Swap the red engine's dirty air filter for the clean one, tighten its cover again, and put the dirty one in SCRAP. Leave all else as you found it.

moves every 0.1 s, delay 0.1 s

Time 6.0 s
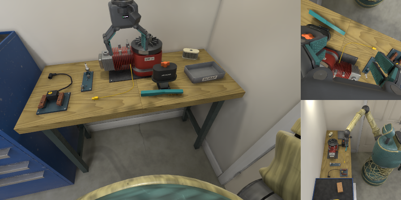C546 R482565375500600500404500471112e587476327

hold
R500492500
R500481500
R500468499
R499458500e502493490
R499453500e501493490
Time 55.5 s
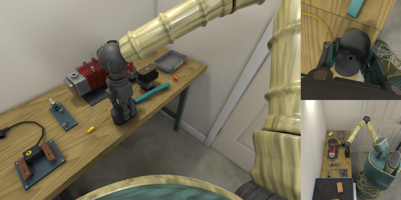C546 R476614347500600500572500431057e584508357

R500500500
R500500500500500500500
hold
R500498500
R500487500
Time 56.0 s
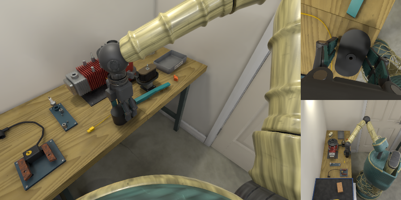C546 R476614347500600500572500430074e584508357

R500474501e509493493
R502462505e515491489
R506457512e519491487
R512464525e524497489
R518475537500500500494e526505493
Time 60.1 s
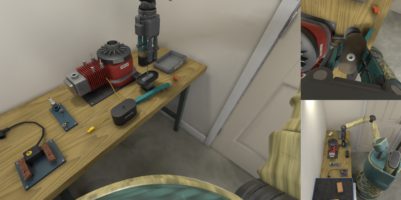C546 R500578395500600500570500428042e610511348

R523514539500504500500
R525522540500504500500
R525523540500504500500
R525522540501504500500e504517508
R524522540501504500500e503518508
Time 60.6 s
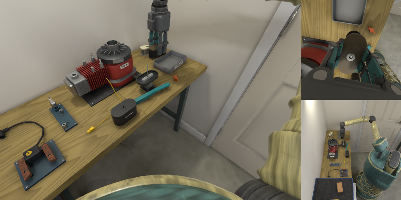C546 R514585417500600499563499422042e613519351

R525523540501504500500e500516508
R524522540501504499500e498515509
R523521539501504499500
R521521536501504500500
R515519525
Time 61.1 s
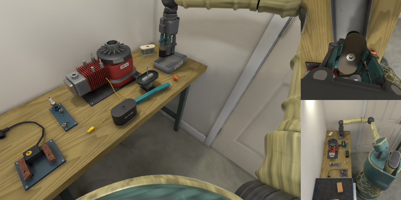C546 R527596439500600499557499418042e612527356

R509516513501501500500
R503508504
R500502501
hold
R499500499
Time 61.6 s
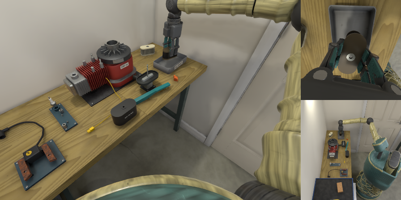C546 R531602444500600500555500417042e611528357

R499502499
R499511499
R499522499e501510504
R500525499e502512504
R500521500e501509503
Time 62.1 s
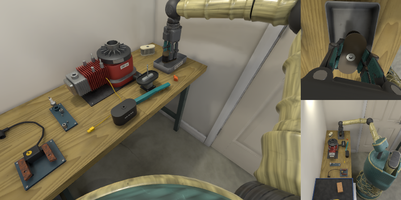C546 R531608444500600500556500417042e612530357

R500515499e500505502
R499510499e500504502
R500505500
R500502500
hold
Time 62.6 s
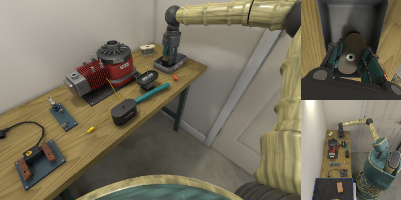C546 R531615444500600500556500417042e612534359

hold
R500500499500500500516
hold
hold
R499500500
R499493500
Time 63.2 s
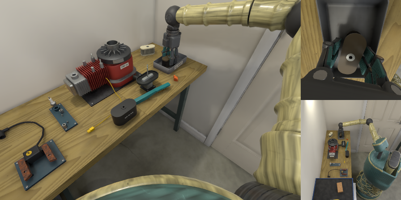C546 R531615444500600500556500417058e612534359

R499482500
R498470501500502500500
R495461505500503500500e493487498
R487467514500504500510e482491505
R475485526500505500500e465497516
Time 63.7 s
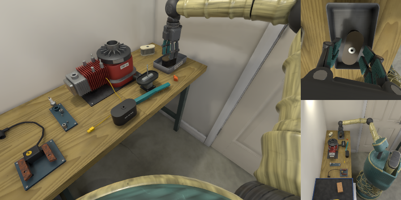C546 R530604445500600500554500416058e611529358

R468501535500506499500e454503522
R466505537500506499500e450508523
R467504537501506500500
R467504537501506500500
R466504536501505500500
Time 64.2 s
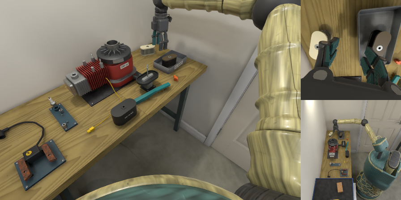C546 R515600462500600500544500410068e587531368

R467505535501505500500
R472504530501504500500e450520513
R479503523501503500500e461518509
R488502514501502500500e476511504
hold
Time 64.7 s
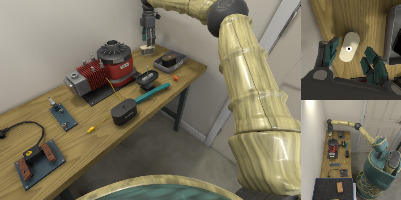C546 R499602480500600499537499407068e557541376

hold
hold
hold
R500508498500501500500
R500516495500502500500
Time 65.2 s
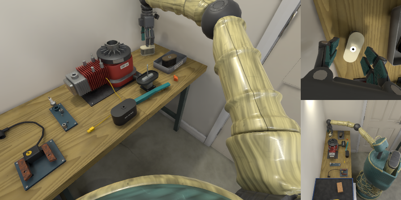C546 R498602480500600500536500407068e557541376

R501522495500502500500
R501523496
R501520498500501500500
R501515500
R500508500
